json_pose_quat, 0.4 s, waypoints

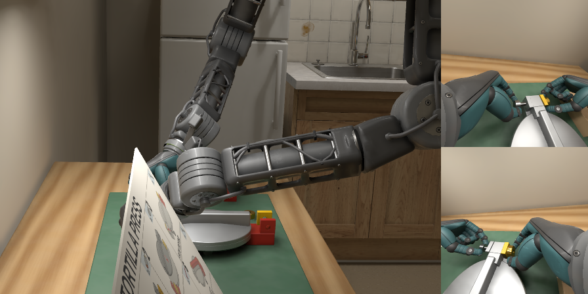R 390 -37 45, 16 69 -70, 94 -33 -11, 11, tips 15 28 124, 15 63 125, 7 45 63, -10 42 57. L 419 51 49, -33 -63 -70, -94 29 18, 6, tips 16 -33 124, 16 -62 125, 7 -45 63, -10 -43 56. Base. Camera 742 1114 496, -38 -89 -25, -92 38 4
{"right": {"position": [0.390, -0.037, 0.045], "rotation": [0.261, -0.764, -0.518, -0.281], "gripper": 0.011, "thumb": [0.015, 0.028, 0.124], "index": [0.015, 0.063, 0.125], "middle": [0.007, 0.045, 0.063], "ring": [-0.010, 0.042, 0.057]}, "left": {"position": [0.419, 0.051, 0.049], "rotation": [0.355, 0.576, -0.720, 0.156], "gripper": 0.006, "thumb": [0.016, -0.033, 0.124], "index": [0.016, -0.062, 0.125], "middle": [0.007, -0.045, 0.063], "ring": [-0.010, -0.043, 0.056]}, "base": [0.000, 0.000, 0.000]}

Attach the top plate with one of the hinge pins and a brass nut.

{"right": {"position": [0.390, -0.037, 0.046], "gripper": 0.000, "thumb": [0.015, 0.036, 0.122], "index": [0.016, 0.056, 0.124], "middle": [0.007, 0.045, 0.064]}, "left": {"position": [0.417, 0.047, 0.049], "rotation": [0.341, 0.570, -0.727, 0.174], "gripper": 0.000, "thumb": [0.018, -0.052, 0.117], "index": [0.019, -0.044, 0.118], "middle": [0.007, -0.045, 0.062]}}
